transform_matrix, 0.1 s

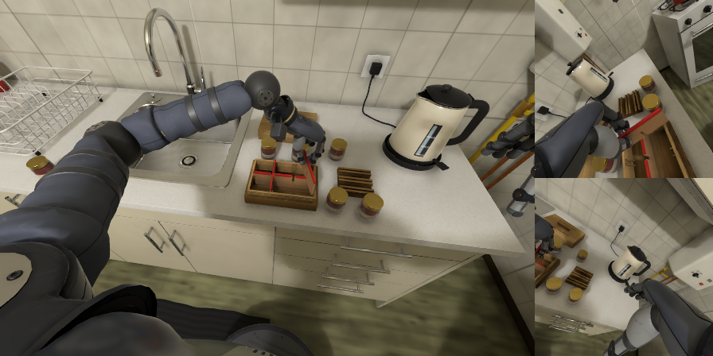R 440 -220 292, 0 0 -100, 100 0 0, 96, tips 15 -12 123, 21 106 124, 4 106 125, -13 107 122, -28 104 102. L 543 77 122, 1 -3 -100, -45 89 -4, 0, tips 15 -40 124, 24 -55 125, 7 -54 125, -10 -42 56, -22 -42 51. Camera 123 27 533, 61 23 -76, 35 -94 0
right matrix: 0.001 1.000 -0.001 0.440 1.000 -0.001 0.000 -0.220 0.000 -0.001 -1.000 0.292; gripper: 0.096; thumb: 0.015 -0.012 0.123; index: 0.021 0.106 0.124; middle: 0.004 0.106 0.125; ring: -0.013 0.107 0.122; little: -0.028 0.104 0.102
left matrix: -0.892 -0.452 0.014 0.543 -0.452 0.891 -0.034 0.077 0.003 -0.037 -0.999 0.122; gripper: 0.000; thumb: 0.015 -0.040 0.124; index: 0.024 -0.055 0.125; middle: 0.007 -0.054 0.125; ring: -0.010 -0.042 0.056; little: -0.022 -0.042 0.051

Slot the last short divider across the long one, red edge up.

right matrix: 0.002 1.000 -0.001 0.440 1.000 -0.002 0.000 -0.221 0.000 -0.001 -1.000 0.292
left matrix: -0.950 -0.311 0.007 0.539 -0.311 0.950 -0.037 0.092 0.005 -0.038 -0.999 0.120; thumb: 0.016 -0.051 0.121; index: 0.023 -0.049 0.123; middle: 0.006 -0.049 0.123; ring: -0.011 -0.042 0.057; little: -0.021 -0.042 0.051
